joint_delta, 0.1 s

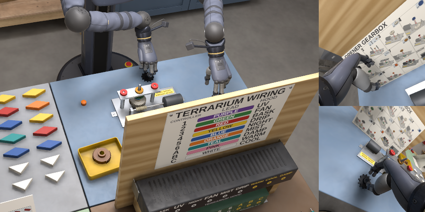R joints 96 15 -111 116 51 -83 114, 464 4 50, 0 0 -100, 100 -8 0, 24, tips 15 29 123, 23 69 124, 6 68 124, -10 41 65, -21 39 59. L joints 94 11 -75 43 64 -70 28, 769 103 222, 0 0 -100, -100 7 0, 59, tips 15 -10 124, 24 -83 126, 7 -83 125, -10 -40 66, -21 -39 59. Torso joints 624. Camera 1674 -745 1571, -52 36 -78, 43 89 13

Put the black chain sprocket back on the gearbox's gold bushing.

R500500500500500500500491t501510498i499494500m500494499r500500498l500500499 L500500500500500500500499t500500500i500500500m500500500r500500500l500500500
